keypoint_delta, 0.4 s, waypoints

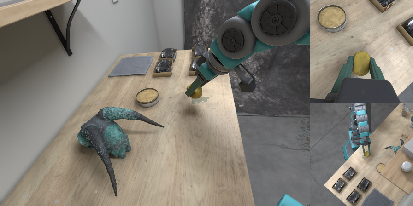R 67 315 417, -34 82 46, 80 0 60, 33. Camera 1172, -11 64 76, 98 17 0

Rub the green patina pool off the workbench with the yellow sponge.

R507533496504499503497499498
